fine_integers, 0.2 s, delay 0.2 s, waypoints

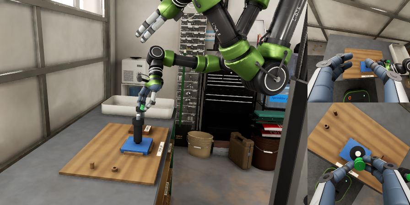R 573 -10 1007, 34 10 -94, 61 -78 14, 17, tips 0 -17 145, 12 17 146, -12 17 146. L 531 231 1313, 70 -21 -68, -11 -98 19, 28, tips 0 23 145, 12 -22 146, -12 -22 147. Base. Camera 381 1000 1295, 14 -96 -25, -99 -15 3
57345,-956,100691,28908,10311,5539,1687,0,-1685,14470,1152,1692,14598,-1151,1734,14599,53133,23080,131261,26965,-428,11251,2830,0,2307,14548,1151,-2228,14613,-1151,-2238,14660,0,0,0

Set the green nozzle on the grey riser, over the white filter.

58085,-290,100072,28920,10298,5530,292,0,-894,14148,1152,1084,14396,-1152,1055,14435,53073,23106,131249,27004,-428,11248,2852,0,2314,14544,1151,-2239,14608,-1151,-2227,14665,2,32,3
